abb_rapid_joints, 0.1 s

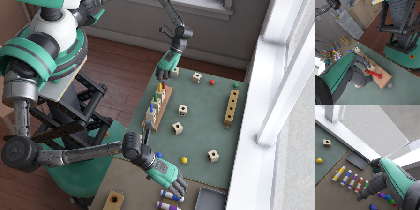R joints 63 63 -47 93 60 -67 24, 602 -358 193, 0 0 -100, 100 0 0, 96, tips 15 -12 123, 21 106 124, 4 106 125, -13 107 122, -28 104 102. L joints 105 55 -112 100 129 -64 -83, 436 162 125, 0 1 -100, 38 93 1, 22, tips 15 -28 125, 24 -66 126, 6 -65 125, -10 -40 66, -21 -39 60. Torso joints 225. Base. Camera 708 -805 1157, -19 60 -78, 95 31 1
T_ROB_R: MoveAbsJ [63.3,62.7,-46.9,92.9,60.4,-67.5,23.9], vmax, fine, tool0;
T_ROB_R: g_MoveTo 96.0;
T_ROB_R: Set_thumb [15.0,-12.0,123.1];
T_ROB_R: Set_index [21.1,105.7,124.2];
T_ROB_R: Set_middle [4.0,106.3,125.3];
T_ROB_R: Set_ring [-12.5,106.7,121.6];
T_ROB_R: Set_little [-28.1,104.4,102.2];
T_ROB_L: MoveAbsJ [105.3,55.5,-111.8,99.8,129.3,-64.3,-82.8], vmax, fine, tool0;
T_ROB_L: g_MoveTo 22.3;
T_ROB_L: Set_thumb [14.9,-28.2,124.9];
T_ROB_L: Set_index [23.8,-65.7,125.5];
T_ROB_L: Set_middle [6.5,-65.4,125.5];
T_ROB_L: Set_ring [-9.8,-40.5,66.1];
T_ROB_L: Set_little [-21.2,-39.0,59.6];
Set_torso [225.3];
Set_base [0.0,0.0,0.0];

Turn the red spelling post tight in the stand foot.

T_ROB_R: MoveAbsJ [63.4,62.8,-46.8,92.9,60.4,-67.6,23.8], vmax, fine, tool0;
T_ROB_R: Set_thumb [14.9,-12.0,123.1];
T_ROB_L: MoveAbsJ [111.1,64.1,-118.1,111.8,119.0,-46.0,-53.4], vmax, fine, tool0;
T_ROB_L: g_MoveTo 22.7;
T_ROB_L: Set_index [24.2,-65.7,125.4];
T_ROB_L: Set_middle [6.7,-65.7,125.6];
T_ROB_L: Set_ring [-9.8,-40.5,65.6];
T_ROB_L: Set_little [-21.0,-39.0,59.7];
Set_torso [224.2];
